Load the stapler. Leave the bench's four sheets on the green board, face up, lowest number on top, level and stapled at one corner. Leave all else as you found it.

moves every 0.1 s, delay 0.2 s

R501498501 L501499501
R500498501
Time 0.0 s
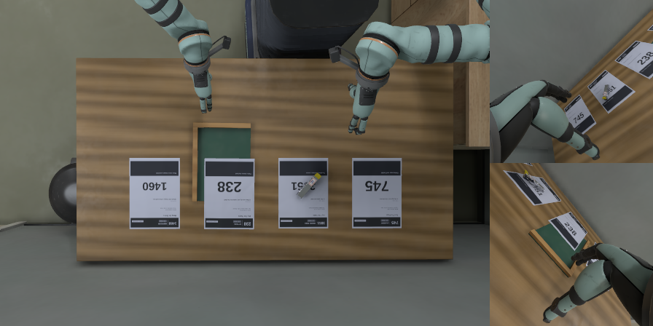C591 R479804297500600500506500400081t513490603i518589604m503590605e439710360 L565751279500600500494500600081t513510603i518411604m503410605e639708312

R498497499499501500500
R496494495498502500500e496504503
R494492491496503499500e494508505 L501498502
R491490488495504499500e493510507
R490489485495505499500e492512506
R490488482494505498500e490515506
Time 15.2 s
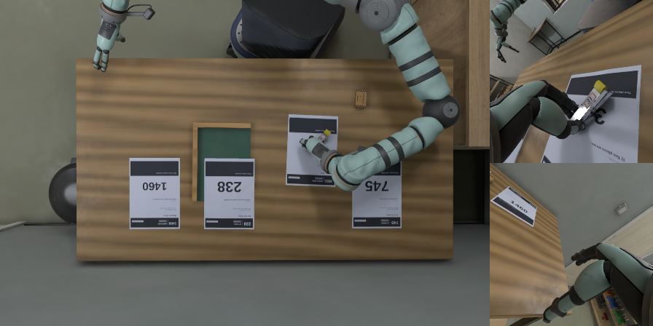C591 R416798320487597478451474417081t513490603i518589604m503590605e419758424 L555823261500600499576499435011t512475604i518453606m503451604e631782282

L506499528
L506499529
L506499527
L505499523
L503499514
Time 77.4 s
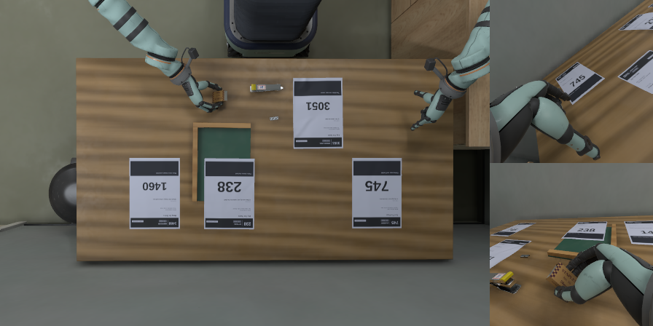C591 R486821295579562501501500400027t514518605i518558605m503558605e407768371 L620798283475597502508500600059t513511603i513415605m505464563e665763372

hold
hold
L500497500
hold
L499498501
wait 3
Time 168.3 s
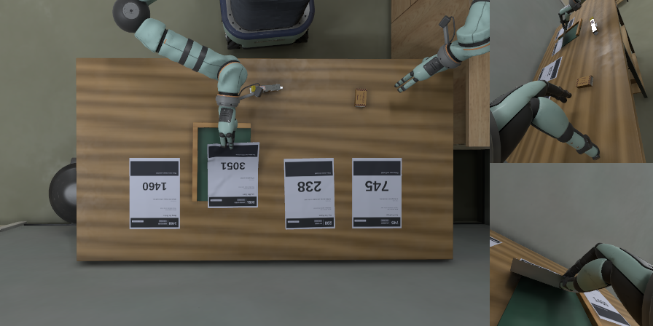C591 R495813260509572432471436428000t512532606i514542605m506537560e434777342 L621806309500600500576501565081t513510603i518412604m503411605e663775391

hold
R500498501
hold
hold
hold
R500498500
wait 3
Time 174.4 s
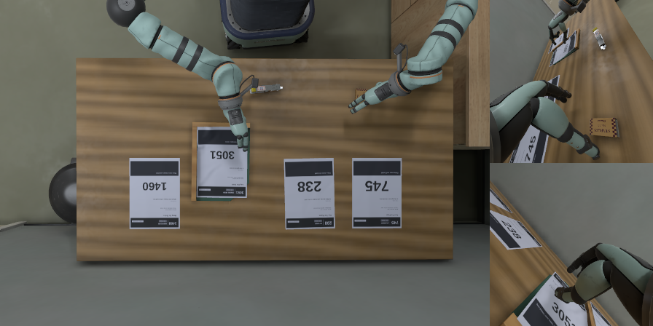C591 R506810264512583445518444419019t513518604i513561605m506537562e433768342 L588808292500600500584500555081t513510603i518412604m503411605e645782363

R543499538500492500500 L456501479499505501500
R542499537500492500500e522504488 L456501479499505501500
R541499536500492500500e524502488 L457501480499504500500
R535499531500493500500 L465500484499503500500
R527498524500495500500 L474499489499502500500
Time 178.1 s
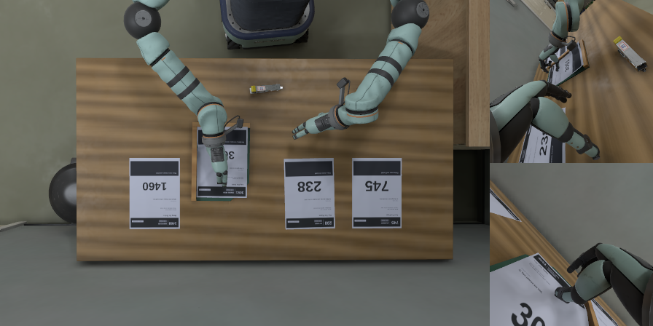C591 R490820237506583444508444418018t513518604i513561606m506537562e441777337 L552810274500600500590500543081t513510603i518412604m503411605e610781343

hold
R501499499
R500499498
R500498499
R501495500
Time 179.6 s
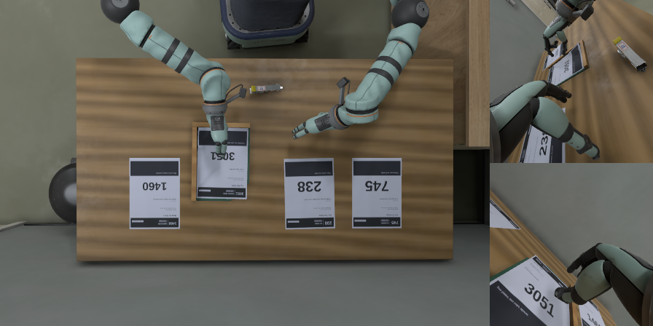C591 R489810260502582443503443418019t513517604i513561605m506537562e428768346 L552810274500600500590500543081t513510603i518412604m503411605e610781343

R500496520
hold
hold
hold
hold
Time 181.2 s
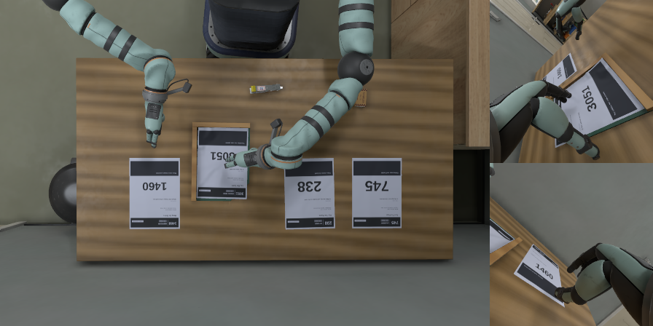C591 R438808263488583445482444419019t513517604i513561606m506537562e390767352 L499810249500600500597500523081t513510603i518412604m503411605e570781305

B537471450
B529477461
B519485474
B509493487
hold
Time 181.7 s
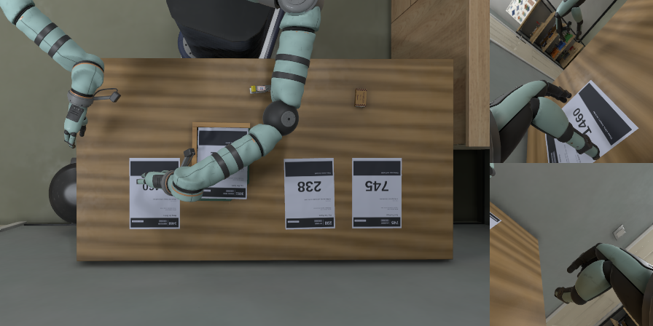C591 R387808264477583449465444425019t513517604i513561605m506537562e359766361 L443810237501600500600499502081t513510603i518412604m503411605e527781277

hold
hold
hold
hold
hold
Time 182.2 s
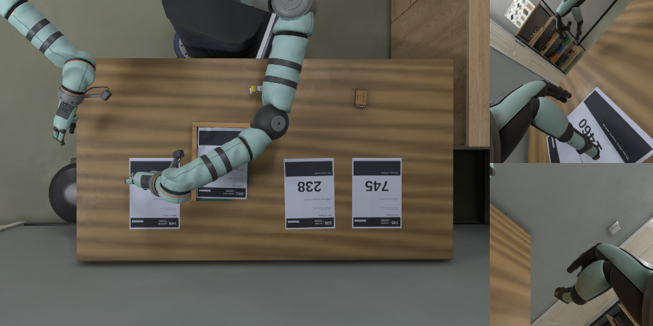C591 R383807265475583449464444426019t513517604i513561606m506537562e356766362 L439809237500600500600500500081t513510603i518412604m503411605e521781274

hold
hold
hold
R514500499500497500500 L501503501
R528501497499493500500 L501509501
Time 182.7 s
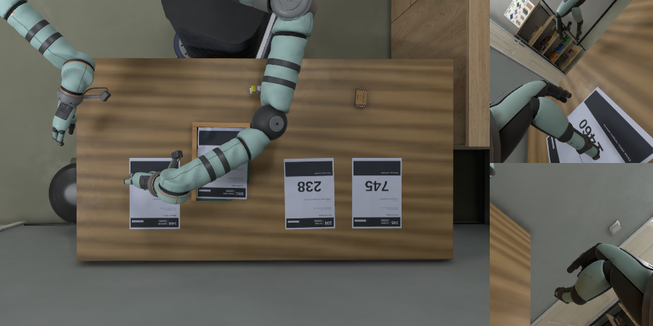C591 R382807265476583450464444426019t513517604i513561606m506537562e356766362 L438810237500600500600500500081t513510603i518412604m503411605e521781274

R540501495498491501500 L502514502
R547502494498489501500e510508477 L503516502500499501500
R550502494498488500500e512507475 L503515501
R550502494498488500500e514508474 L502514501
R549503494499489500500e515510474 L501512502
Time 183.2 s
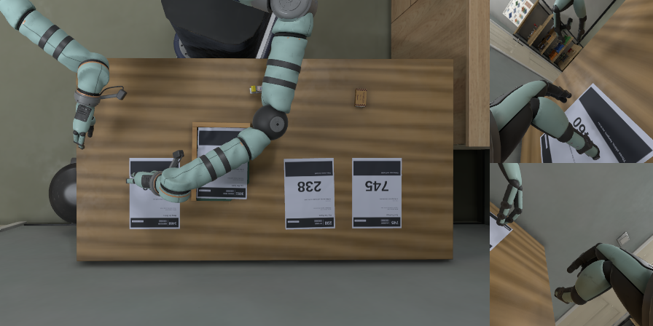C591 R398809263482582445474442423019t513517604i513561605m506537562e358769355 L438816237500600500600500500081t513510603i518412604m503411605e522784275

R548502493498489500500e516510475 L501509502
R549502494498488500500e518509475 L501508501
R548502494498488500500e519508477 L501508501
R539501495499490500500 L501507501
R529501497499493500500 L501505502
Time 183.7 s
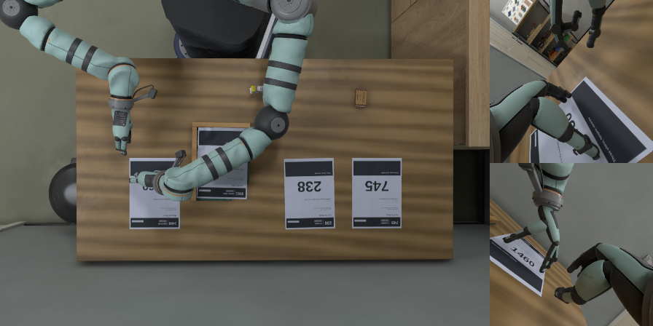C591 R425811258494580440491440421019t513517604i513561606m506537562e367774341 L439823237499600500600501501081t513510603i518412604m503411605e523789275

R516500499499496500500 L501503502
hold
Lm501500501
hold
Lt501495501i500501500
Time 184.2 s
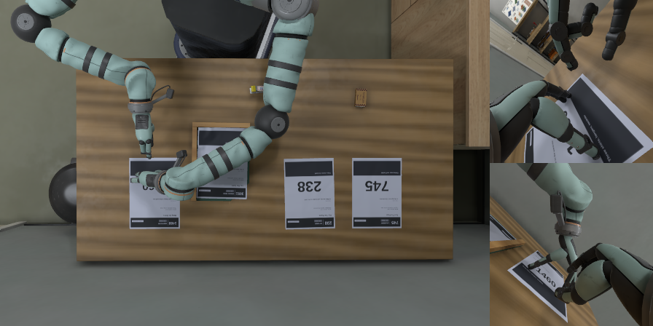C591 R439812256500579438501438421019t513517604i513561606m506537562e373776335 L439826237499600500600501501081t513510603i518412604m503410605e523790276

Lt502492501m501510500
Li500499500m501513500
Lt502490501
hold
Lt500497501m500506500
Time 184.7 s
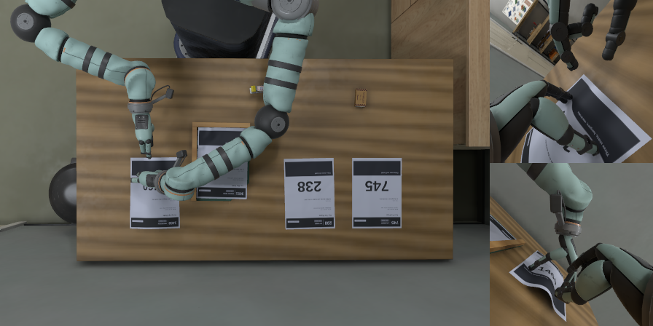C591 R439812256501579438501438421019t513517604i513561606m506537562e373776335 L439825237499600500600501501079t514506604i517415606m504415605e523790276

hold
hold
hold
hold
Lt501493500i501500500
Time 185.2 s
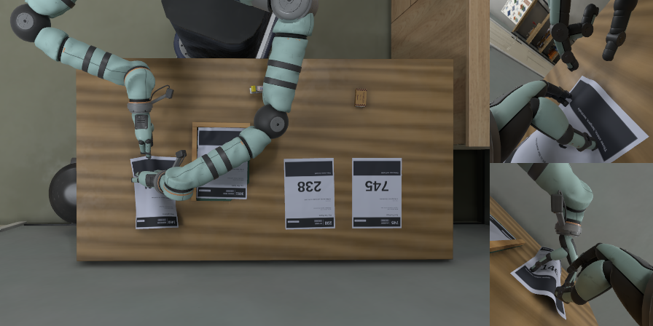C591 R439812257501579438500438421019t513517604i513561605m506537562e372776335 L439825237499600500600501501073t514503605i518413605m504423605e522790276

Lt501489499
Lt501487498m500501501
Lt501495500
Lt500501501
Lm499502501
Lt499506500
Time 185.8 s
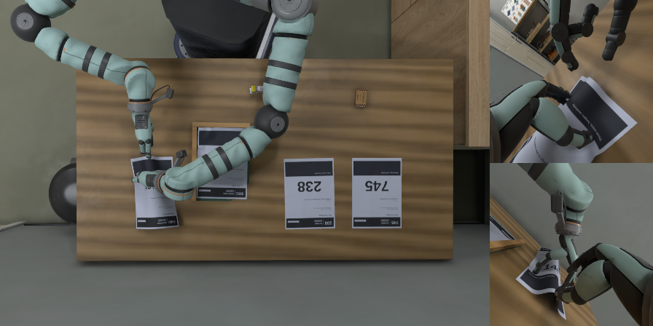C591 R439812257501579438501438421019t513517604i513561605m506537562e372776335 L439825237499600500600501501063t515494604i518414605m504423605e523790276

Lt499508500m499500500
Lt499505500m500499500
Lt500501500m501499500
Lt501498500
hold
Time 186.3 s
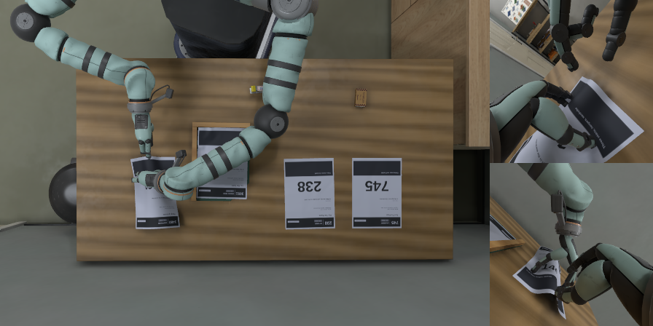C591 R439812257501579438500438421019t513517604i513561606m506537562e372776335 L439825237499600500600501501070t514501605i518414605m503424605e523790276

Lt501494500
hold
Lm500501501
hold
hold
Lm499502500
Lm499503500
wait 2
Lm500501500
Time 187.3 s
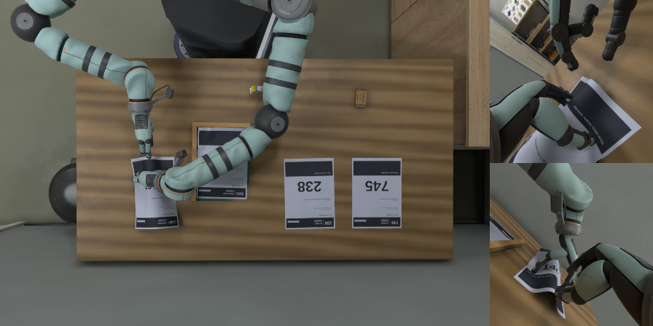C591 R439812257501579438501438421019t513517604i513561606m506537562e372776335 L439825237499600500600501501066t515498604i518414605m503424605e523790276

Lm500501501
hold
Lm501500501
hold
R500500500
R498508495
R495516490
R493519488e503509497 Lm501499500
R493518487
R496512486 Lm500499500
R498505487
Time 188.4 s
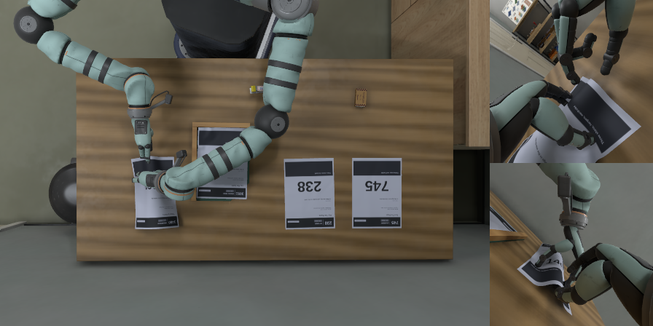C591 R437818253501579438500438421019t513517604i513561606m506537562e373780334 L439825237499600500600501501066t515497604i518414605m504424605e523790275

R500501488 Lm499500500
R500500488 L501501501
R500499492 L501497501
L501493500
R500498500 L500487498
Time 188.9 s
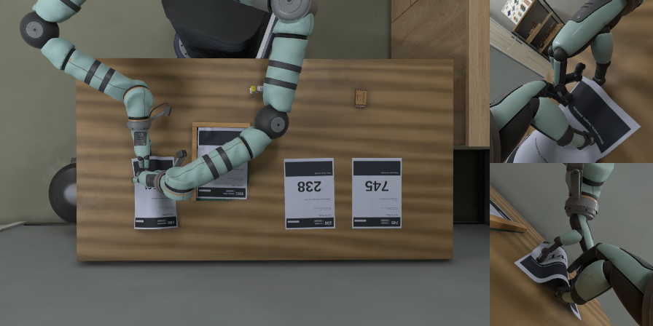C591 R436822245501579438500438421019t513518604i513561605m506537562e376782332 L439825237499600500600501501066t515497604i518414605m503423605e523790275

L500483496
L501480495
L502477494
R501498501499500500500 L504475493
L504483496
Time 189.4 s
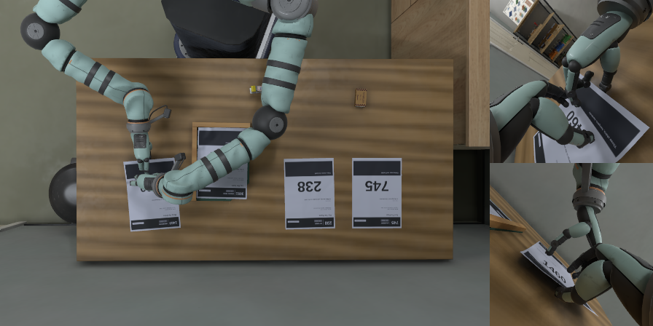C591 R435822244501579438501438421019t513518604i513561606m506537562e376782332 L439819235499600500600501501064t515495605i518414605m503423605e521786275

R500498501
hold
hold
R500498501 L502493500
R500496501499500500500 L506487499
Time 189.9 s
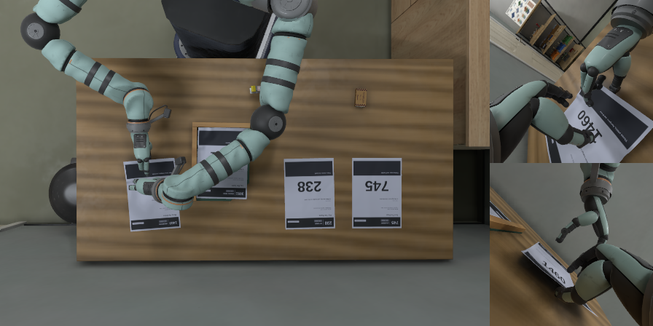C591 R435821244501578438501438422019t513518604i513561605m506537562e376782332 L440812233499600500600501501064t515495605i518414605m503423605e520782275

R501493501497500500500 L521486499
R501490500496500500500 L536486500
R502487499495500500500 L538489501
R501486499494500500500 L530492502
R500486499494500500500 L517496501
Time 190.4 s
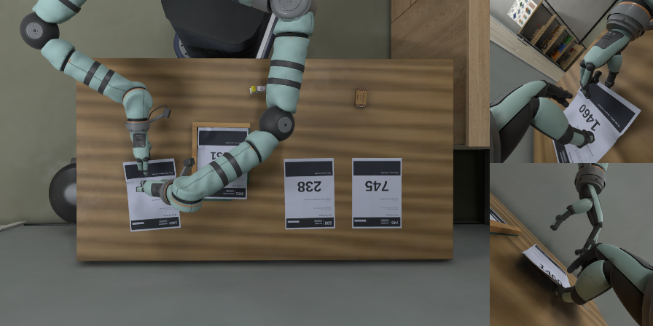C591 R435819244501576435500435424019t513518604i513561606m506537562e376782332 L448807232499600499600501501064t515495605i518414605m503423605e528781273

R500487499495500500500
R500491500496500500500
hold
hold
hold
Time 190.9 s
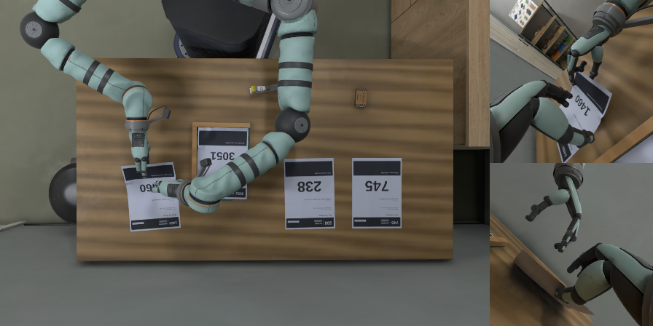C591 R435813243501570428500428430019t513518604i513561606m506537562e375783333 L456805232499600500600501501064t515495605i518414605m503423605e535781273

hold
hold
L500499502
hold
L500498502
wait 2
Rt500502500i500497500 L513499502t497507500i499504500m500496500
Rt500505500i500495500 L526499502t497513500i499500500m500490500
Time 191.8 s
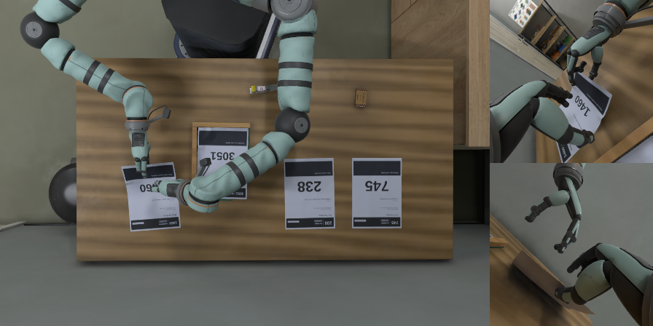C591 R436813243501569428500428431019t513518604i513561606m506537562e375783333 L456805232499600500600501501064t515495605i518414605m503423605e535781273

Ri500494500 L532498502t498515499i500496499m500488500
Rt500504500i500494500 L535498503500499500500i500493498
Rt500504500i500494500 L535499506500497499500
Rt500504500i500494500 L534499510501496499500
Rt500504500i501494500 L532499513501494500500
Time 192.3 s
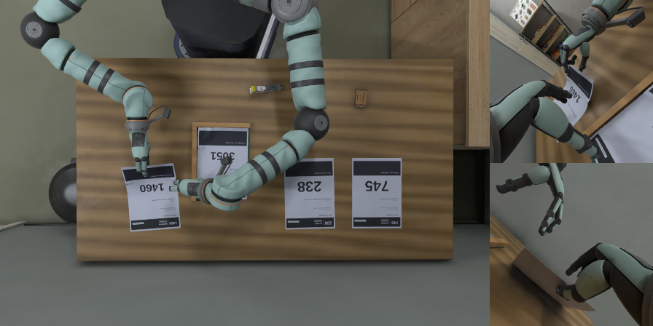C591 R436813243501569428501428431010t513523604i513554606m506537562e375783333 L471806233499600499600501502081t513510603i518412605m503411605e548783274

Rt500504500i501494500 L531499516500492500500
Rt500504500i501494500 L530499519500490500500
Rt500504500i501494499 L529499521501490500500
Rt500504500i501494499 L526499519501491500500
R499497500501500500500t500504500i501494498 L521500516501492500500
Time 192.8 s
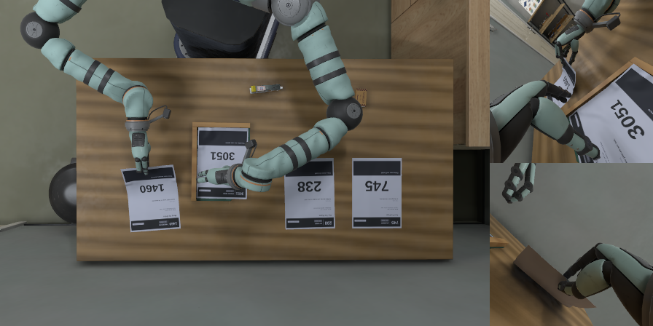C591 R436813243501569428501428431000t513528604i514546606m506537562e375783333 L489806241499600499599501517081t513511603i518411604m503411605e569782281

R499490496504500500500t499505500i500496499e503485496 L511500509
R500481493506500500500i500496499e505476494 L503499503
R500477491508500500500t500506500
R499476491509500500500t500508499 L500499501500499499500
R500475492508500500500t500507499i500498499 L500498502
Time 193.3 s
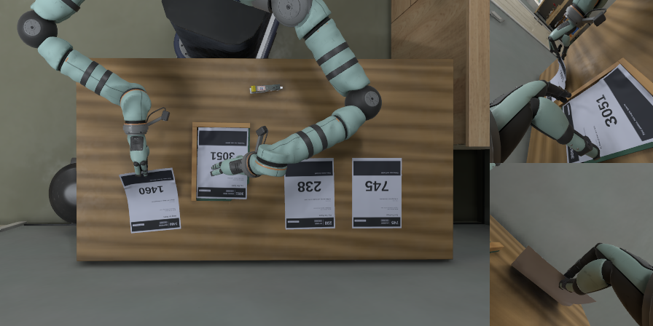C591 R436808240501574433501433426000t512531605i514543605m506537562e376777331 L496806246499600500597501526081t513511603i518411604m503411605e580780287

R500474493507500500500t501506498i501496499 L499498502500500500500
R500469494505500500500m500500499e509471497
R499463494504500500500e508471499
R498456494502501500500e508474500
R496452494501502500500m500500499e509474501
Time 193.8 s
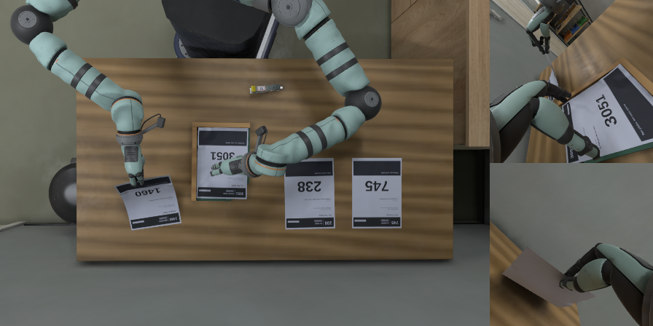C591 R436794235501582443501443418000t512533605i514544606m506537561e380762330 L496807246500600500596500526081t513511603i518411604m503411605e580780287

R491454489500505500500e512477499
R485459484499509500500e516483494 L500498502
R479467479499513500500e518489492
R476474476500515501500e521493490
R478478479500514501500e523495488
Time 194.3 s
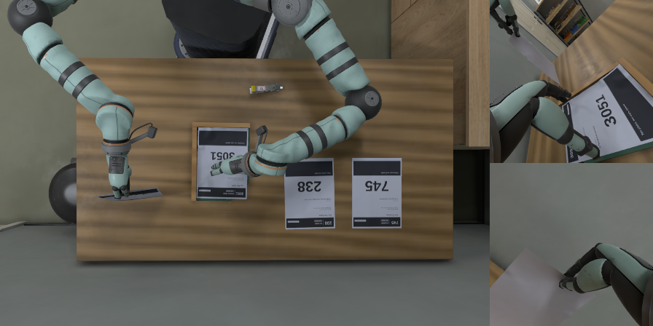C591 R431771228495583444492444417000t513532605i514543606m506537560e385748330 L496807246500600500596500526081t513511603i518411604m503411605e580780287

R482485485499511500500e519500488
R489491492499507500500
hold
hold
hold
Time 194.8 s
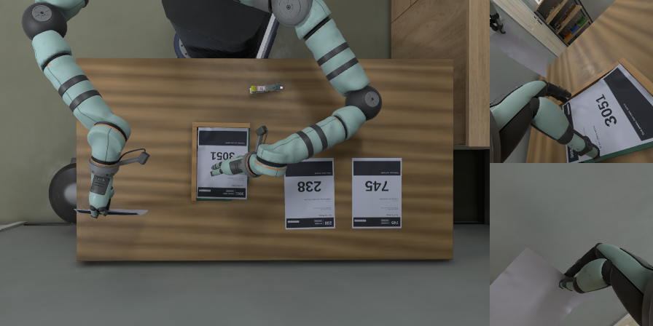C591 R422763219484583447476445420000t513532605i514543606m506537560e394745325 L496806246500600500596500526081t513511603i518411604m503411605e580779287

hold
hold
R499499503
hold
hold
